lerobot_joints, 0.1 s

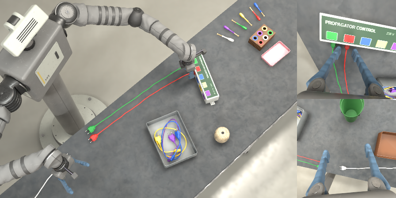R joints 91 81 -80 127 115 -103 78, 461 -380 244, 34 0 -94, 0 -100 0, 124. L joints 58 40 -50 68 93 -114 100, 647 410 51, 8 9 -99, 72 -70 0, 38. Camera 974 -544 2145, -20 32 -93, 88 47 -3
{"right_j1.pos": 91.1, "right_j2.pos": 80.7, "right_j3.pos": -79.7, "right_j4.pos": 126.8, "right_j5.pos": 115.0, "right_j6.pos": -102.8, "right_j7.pos": 78.1, "right_grip.pos": 100, "left_j1.pos": 58.2, "left_j2.pos": 40.3, "left_j3.pos": -50.0, "left_j4.pos": 67.5, "left_j5.pos": 92.6, "left_j6.pos": -114.1, "left_j7.pos": 100.0, "left_grip.pos": 31}

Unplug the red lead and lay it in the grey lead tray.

{"right_j1.pos": 91.1, "right_j2.pos": 80.7, "right_j3.pos": -79.7, "right_j4.pos": 126.8, "right_j5.pos": 115.0, "right_j6.pos": -102.8, "right_j7.pos": 78.1, "right_grip.pos": 100, "left_j1.pos": 57.7, "left_j2.pos": 39.3, "left_j3.pos": -49.8, "left_j4.pos": 64.4, "left_j5.pos": 90.1, "left_j6.pos": -111.3, "left_j7.pos": 96.6, "left_grip.pos": 31}
